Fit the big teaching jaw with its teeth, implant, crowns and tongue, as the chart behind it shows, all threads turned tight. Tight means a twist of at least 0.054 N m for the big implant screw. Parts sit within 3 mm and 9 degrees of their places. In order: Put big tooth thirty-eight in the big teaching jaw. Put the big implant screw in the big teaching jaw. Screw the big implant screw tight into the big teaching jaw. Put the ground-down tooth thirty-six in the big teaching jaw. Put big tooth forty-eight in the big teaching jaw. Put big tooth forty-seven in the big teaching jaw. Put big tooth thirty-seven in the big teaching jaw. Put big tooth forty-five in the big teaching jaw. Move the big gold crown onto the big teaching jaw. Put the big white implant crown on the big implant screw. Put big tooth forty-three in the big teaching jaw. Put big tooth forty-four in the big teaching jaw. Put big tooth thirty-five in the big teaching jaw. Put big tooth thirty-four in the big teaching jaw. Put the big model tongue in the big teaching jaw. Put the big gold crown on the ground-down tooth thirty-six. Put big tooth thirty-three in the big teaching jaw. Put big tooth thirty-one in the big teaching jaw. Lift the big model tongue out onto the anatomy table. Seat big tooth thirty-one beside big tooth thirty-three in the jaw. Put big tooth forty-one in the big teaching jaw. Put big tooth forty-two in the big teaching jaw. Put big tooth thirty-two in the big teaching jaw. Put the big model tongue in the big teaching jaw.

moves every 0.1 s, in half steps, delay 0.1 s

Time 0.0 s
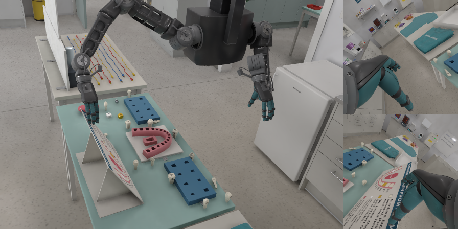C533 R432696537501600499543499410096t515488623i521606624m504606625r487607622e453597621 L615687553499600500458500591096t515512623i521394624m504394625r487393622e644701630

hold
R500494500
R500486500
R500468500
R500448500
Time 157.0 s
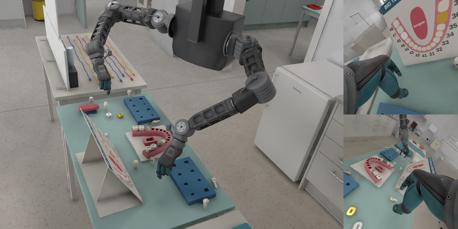C533 R433713616500600499556499417032t515514624i515579625m506544574r490540566e429640720 L512746506499600501558500581027t515482624i515424625m506457574r490460566e601644526

R526548529500428500500
R532554533500418500500
R532556533500416500500
R531556534502416499500
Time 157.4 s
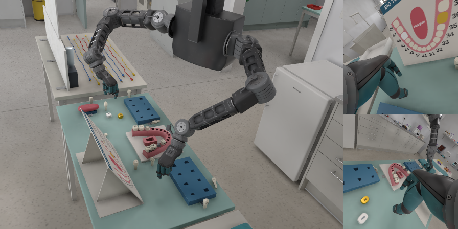C533 R439722622501600499588499453033t515514624i515580625m506544574r490540566e428646715 L512746506499600501558500582027t515482624i515424625m506457574r490460566e601644527

R531554536501416502500
R533556535501414502500
R534558537501412502500
R531558536500412500500
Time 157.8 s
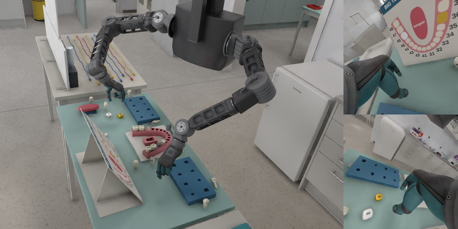C533 R446736630501600499598499522033t515514624i515580625m506544574r490540566e427660705 L512746506499600501558500582027t515482624i515424625m506457574r490460566e601644526

R527550531500422500500
R524542526501436502500
R518530518501454502500
R511520512501470502500
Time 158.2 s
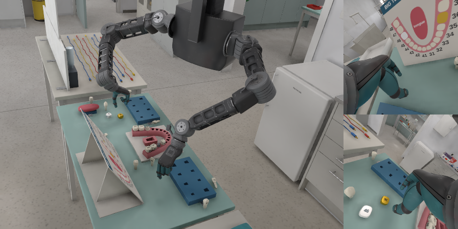C533 R451745636501600499576500565033t515514624i515580625m506544574r490540566e428666700 L513746506499600501558500582027t515482624i515424625m506457574r490460566e601644526

R505508506500484500500
hold
R500500500
hold
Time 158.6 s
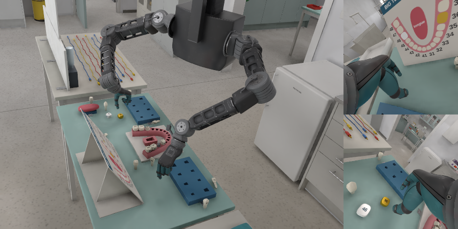C533 R452746637501600499571500570033t515514624i515580625m506544574r490540566e428667699 L512746506499600501558500581027t515482624i515424625m506457574r490460566e601644526

R500502500
R498508501
R496518504
R491536509500502500500
R488550513t500504500i500496500
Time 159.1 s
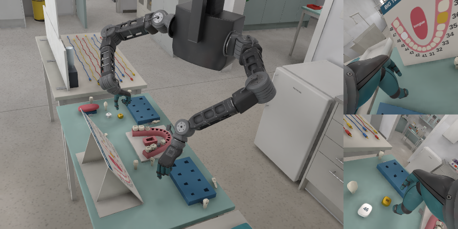C533 R451750638501600499572500570033t515514624i515580625m506544574r490540566e428668699 L512746506499600501558500582027t515482624i515424625m506457574r490460566e601644527

R490554512501502502500t500506500m500500499
R493554508t500503500m501500500
R496548504t500504500i500497500m500500499
R498542501t500499500i499500500m500500501
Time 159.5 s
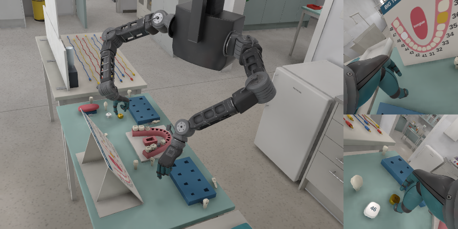C533 R449760639500600500573500569027t515518624i515576625m507544574r490540566e430671698 L512746506499600501558500582027t515482624i515424625m506457574r490460566e601644526

R500530500t500499500
R500518500t500499500i500501500
hold
hold
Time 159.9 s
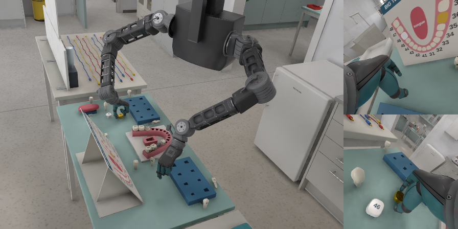C533 R449766640500600500573500569027t515518624i515576625m506543575r490540566e431674696 L512746506499600501558500582027t515482624i515424625m506457574r490460566e601644526

R500500500t500505500i500495500
hold
Rt500505500i500495500
Rt500504500i500495500
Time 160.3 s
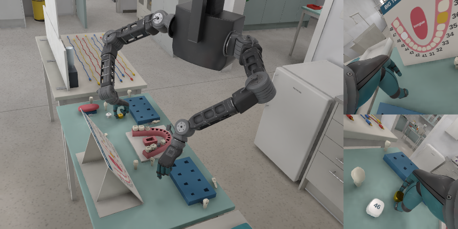C533 R449766640500600500572500569020t515522624i515571625m506543575r490540566e431674696 L512746506499600501558500582027t515482624i515424625m506457574r490460566e601644526

Rt500504500i500495500
Rt500504500i500495500
Rt500504500i500495500
Rt500503499i500497499m500500499
Rt500507498i501493498m500500497r500500498
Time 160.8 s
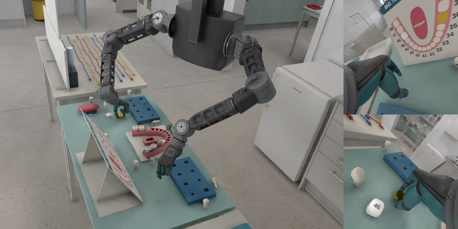C533 R449766640500600500572500569015t515525625i515567626m506543575r490540566e431674696 L512746506499600501558500582027t515482624i515424625m506457574r490460566e601644527

Rt501511497i502489497r500500497
Rm500500497
Rt501511497i501489497m500500497r500500497
Rm500500497r500500497
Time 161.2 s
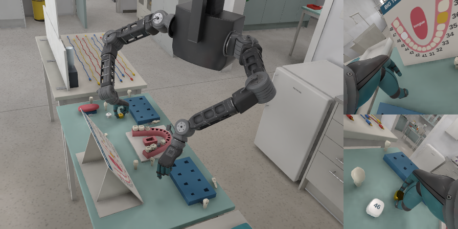C533 R449766640500600500572500569014t515526624i516566625m506544571r490540563e431674696 L512746506499600501558500582027t515482624i515424625m506457574r490460566e601644526

Rm500500497
Rm500500497r500500497
R500498500
R500488500i502489497m500500497r500501497
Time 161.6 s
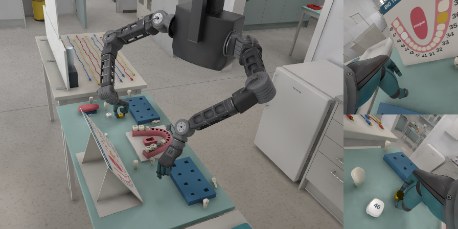C533 R449766640500600500572500569014t515526624i515566625m507544567r490540559e431674696 L512746506499600501558500582027t515482624i515424625m506457574r490460566e601644526

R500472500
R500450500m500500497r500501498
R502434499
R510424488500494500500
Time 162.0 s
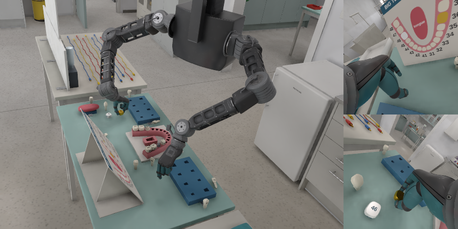C533 R449758640500600499572500569014t515526624i516566625m507544564r490541557e430672698 L512746506499600501558500582027t515482624i515424625m506457574r490460566e601644526

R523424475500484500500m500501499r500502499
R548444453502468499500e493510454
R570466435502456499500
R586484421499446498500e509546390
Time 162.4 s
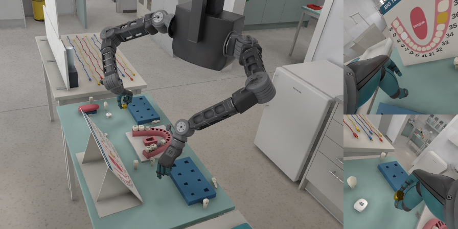C533 R457745633500600500560500580014t515526624i516566625m507545563r490543556e428669695 L512746507499600501558500582027t515482624i515424625m506457574r490460566e601644526

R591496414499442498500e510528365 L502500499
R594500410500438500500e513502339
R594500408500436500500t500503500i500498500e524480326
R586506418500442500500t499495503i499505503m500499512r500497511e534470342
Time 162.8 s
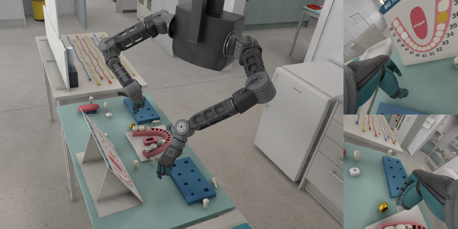C533 R479743612501600500514500599000t516537621i517556622m507545563r490543556e432673658 L512746506499600501558500582027t515482624i515424625m506457574r490460566e601644526

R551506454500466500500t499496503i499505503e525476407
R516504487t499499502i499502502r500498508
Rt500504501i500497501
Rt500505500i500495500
